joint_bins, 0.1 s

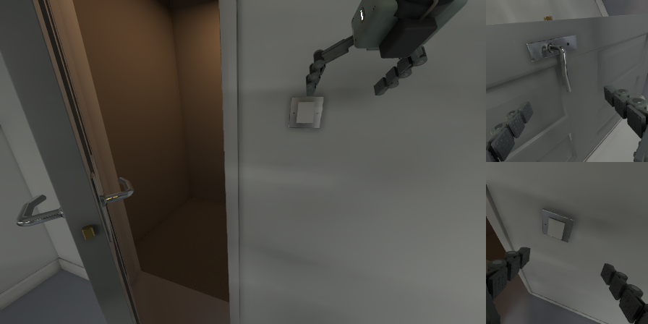R joints 36 130 21 127 -78 89 68, 368 -381 1235, 70 -47 -54, -56 -83 0, 116. L joints 63 66 -26 98 -66 83 -122, 562 271 1080, 39 -72 -57, -22 53 -82, 116. Torso joints 294. Camera 151 -43 1199, 84 -44 -30, -46 -89 0

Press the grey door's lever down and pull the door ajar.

done
